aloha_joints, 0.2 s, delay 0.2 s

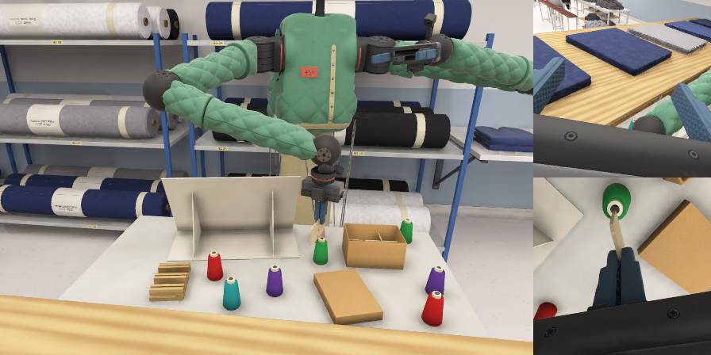R joints 81 35 -103 108 -104 75 -74, 686 -61 165, 0 0 -100, 48 87 0, 2. L joints 73 64 -66 137 36 -26 -132, 671 110 612, 64 -76 -7, -76 -64 -10, 110. Torso joints 849. Base. Camera 1626 -236 653, -93 2 -36, 2 100 0
[1.268, 1.124, -1.146, 2.383, 0.625, -0.449, -2.310, 1.00, 1.413, 0.604, -1.805, 1.893, -1.816, 1.309, -1.297, 0.02, 0.849, 0.000, 0.000, 0.000]

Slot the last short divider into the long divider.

[1.268, 1.122, -1.146, 2.383, 0.624, -0.451, -2.310, 1.00, 1.409, 0.454, -1.819, 1.897, -1.824, 1.318, -1.386, 0.00, 0.849, 0.000, 0.000, 0.000]
